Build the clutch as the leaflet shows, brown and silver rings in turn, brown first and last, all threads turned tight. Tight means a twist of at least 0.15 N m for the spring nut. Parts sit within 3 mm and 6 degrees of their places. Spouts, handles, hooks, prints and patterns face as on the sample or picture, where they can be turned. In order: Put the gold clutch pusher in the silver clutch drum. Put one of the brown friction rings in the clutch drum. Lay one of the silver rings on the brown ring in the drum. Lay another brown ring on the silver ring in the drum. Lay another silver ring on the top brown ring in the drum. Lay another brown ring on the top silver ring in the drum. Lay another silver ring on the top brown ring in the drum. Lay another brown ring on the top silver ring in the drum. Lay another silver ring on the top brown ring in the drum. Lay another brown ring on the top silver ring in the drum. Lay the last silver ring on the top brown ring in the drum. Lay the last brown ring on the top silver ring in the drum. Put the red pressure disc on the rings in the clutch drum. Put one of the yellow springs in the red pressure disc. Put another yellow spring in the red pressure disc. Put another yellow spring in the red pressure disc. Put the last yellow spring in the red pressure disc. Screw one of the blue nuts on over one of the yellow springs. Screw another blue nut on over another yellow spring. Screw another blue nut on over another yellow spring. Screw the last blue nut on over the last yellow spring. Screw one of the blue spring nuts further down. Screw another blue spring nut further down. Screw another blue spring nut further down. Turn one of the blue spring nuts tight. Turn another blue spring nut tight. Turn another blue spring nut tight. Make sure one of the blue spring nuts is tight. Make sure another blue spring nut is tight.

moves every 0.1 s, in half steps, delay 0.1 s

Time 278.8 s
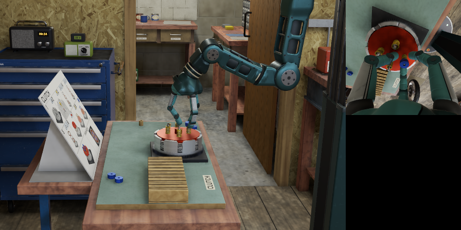C516 R515619647500600500599500489033t500478652i519511652m475515654e594582660

R496500471m508495497
R512500472m505497499
R519498477m501500500
R523500476m498501501
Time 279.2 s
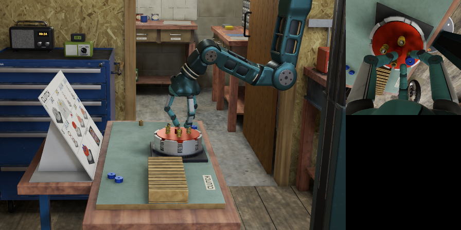C516 R514619643500600500599500489031t500477652i524514654m482510652e591582659

R519502477i494497498
R522502492i492496497
R527500510i492495497
R520500523i493496497
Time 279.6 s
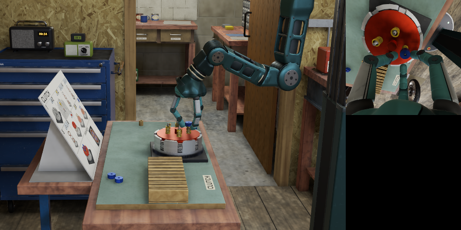C516 R519619641500600500599500489030t500477652i521512653m480511652e595582660

R509500526i499500500
R510502531i502501501
R510502529t500505498
R497502524t500507498
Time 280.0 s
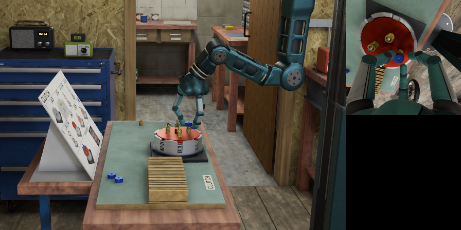C516 R520619646499600500599501489032t500472654i518511652m480511652e598582661

R480500518t500508498
R470500506
R471500494t500501500
R469500493t500498500
